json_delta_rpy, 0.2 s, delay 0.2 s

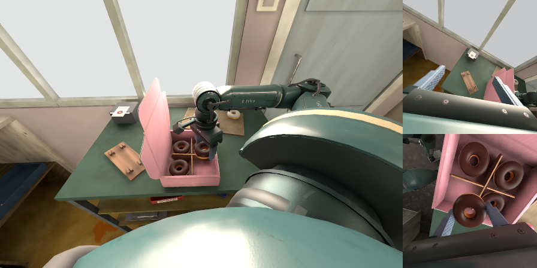R 306 -281 101, 0 -1 -100, 99 -14 0, 68. L 453 139 450, 70 -45 -55, -44 -88 16, 110. Base. Head -44 44. Camera 89 -57 478, 52 -50 -69, -69 -73 0

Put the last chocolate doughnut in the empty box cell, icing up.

{"right": {"position": {"x": -2.4, "y": 2.3, "z": -0.4}, "rotation": {"roll": 0.3, "pitch": 0.2, "yaw": 0.0}, "grip": 0.59}}
